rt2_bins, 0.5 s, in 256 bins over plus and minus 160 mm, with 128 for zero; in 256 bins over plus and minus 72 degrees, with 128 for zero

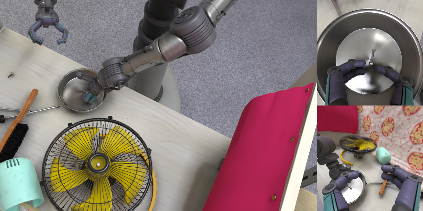R 349 -199 184, 84 51 -19, 55 -81 22, 33, tips 0 -23 84, 8 22 85, -8 22 85. L 361 -101 18, 8 -47 -88, -99 -17 0, 13, tips 0 13 84, 8 -12 85, -8 -11 84. Camera 778 126 913, -46 -2 -89, -33 93 15

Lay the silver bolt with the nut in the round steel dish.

0 128 128 128 128 128 128 153 128 128 128 128 128 128 128 128 128 127 132 151 128 128 128 212 128 128 128 128 128 128 128 128 128
